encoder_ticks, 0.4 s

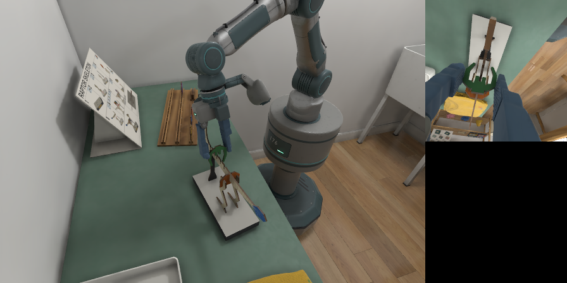R joints -6 27 82 20 72 -81, 608 143 184, -4 33 -94, -98 16 10, 54. Torso joints 41. Camera 923 532 649, -43 -61 -66, -82 57 0
1980,2359,2983,2279,2866,1130,54,41

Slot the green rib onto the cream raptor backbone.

1980,2363,2996,2283,2849,1122,51,41
